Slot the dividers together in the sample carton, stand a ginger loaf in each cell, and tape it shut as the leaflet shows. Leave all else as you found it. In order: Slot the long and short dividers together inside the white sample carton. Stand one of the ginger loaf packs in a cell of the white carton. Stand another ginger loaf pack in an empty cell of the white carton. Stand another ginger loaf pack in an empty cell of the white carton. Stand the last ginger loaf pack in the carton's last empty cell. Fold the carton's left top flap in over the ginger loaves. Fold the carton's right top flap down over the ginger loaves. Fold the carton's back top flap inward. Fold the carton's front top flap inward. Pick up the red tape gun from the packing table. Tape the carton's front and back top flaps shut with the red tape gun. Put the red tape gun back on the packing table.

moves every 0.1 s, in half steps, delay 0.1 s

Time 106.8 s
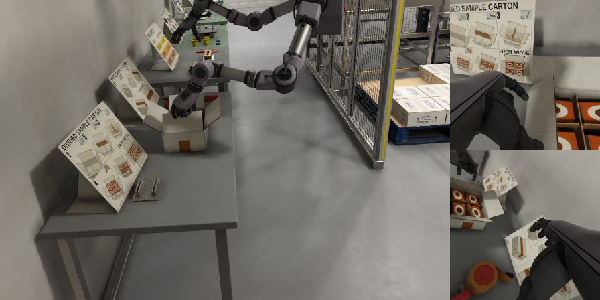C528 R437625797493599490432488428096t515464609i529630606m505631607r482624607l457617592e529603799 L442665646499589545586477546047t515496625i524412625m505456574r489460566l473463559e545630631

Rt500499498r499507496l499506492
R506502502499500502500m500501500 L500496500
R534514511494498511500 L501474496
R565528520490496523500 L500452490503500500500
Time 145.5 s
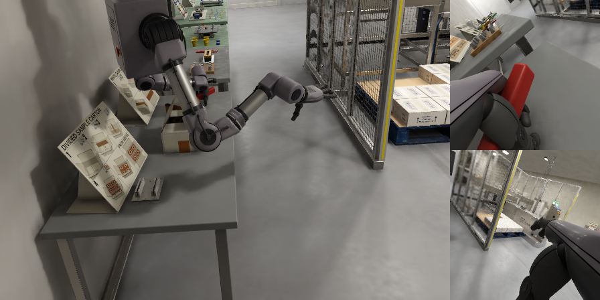C528 R566652608514588545576461552096t515462607i529633604m505633605r481633602l455624584e470647545 L454707791501600501499501400001t515485623i520468602m505471593r490471594l475471586e388646717

hold
hold
L504496505507500490500i500502494
L507494508517500478500t499493500
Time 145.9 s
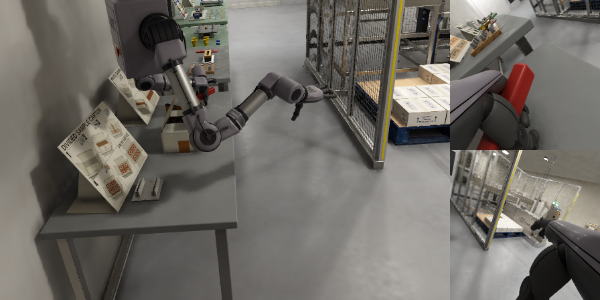C528 R566652608514588545576461552096t515462607i529633604m505633605r481633602l455624584e470647545 L454707791501600501499501400000t516481623i520469599m505471593r490471593l475471586e388646717

L505494506521500473500t498495500
L508496506522500471500t497497500i500501499
L511496506523500470500t495499500i500501499l501503495
L511496506520500470500t495500500r500501497l501502498
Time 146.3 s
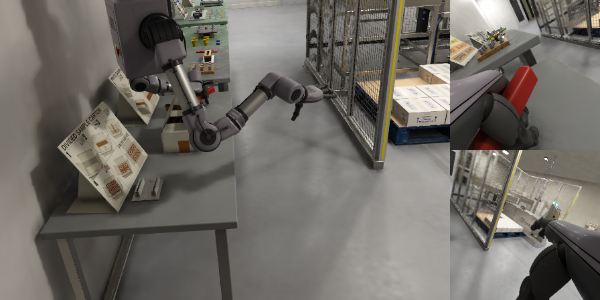C528 R566652609514588545576461552096t515462607i529633604m505633605r481633602l455624584e470647545 L456706793518597516501516401000t517477623i520470595m505474589r490474589l476474579e382646714

L509500502513500477500
Lm500502494l500501502
Lt500497500m500502495l500502497
L499498502502500497500t501496500i500502498m500502494l500502495
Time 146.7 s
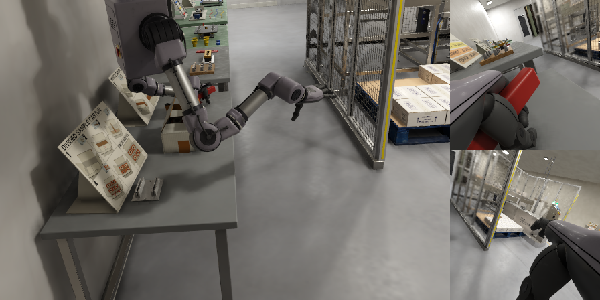C528 R566652608514588545576461552096t515462607i529633604m505633605r481633602l455624584e470647545 L458705794530592525503525403000t513477623i520470595m505476584r491475586l476476578e380646712

Lt501494499i500502497m500502493
Li500502495m500502492l500502495
Lt499497499i500499496m500495501r500498497l499496500
Lt499498499i500500495m500495500r500501493l499497499
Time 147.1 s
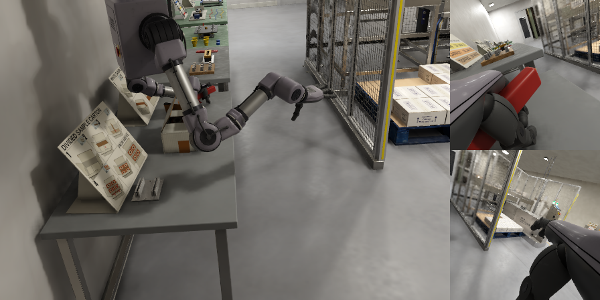C528 R566652608514588545576461552096t515462607i529633604m505633605r481633602l455624584e470647545 L458705794531591526504526404000t514474622i520471593m505476582r491475586l476477575e380646712

Lt499498499i500500495m500496501r500501493
Li500502494m500499499r500501493
Lt500498500i500502493m500499499r500499495l500500498
Li500502492m500498498r500500494l500499498
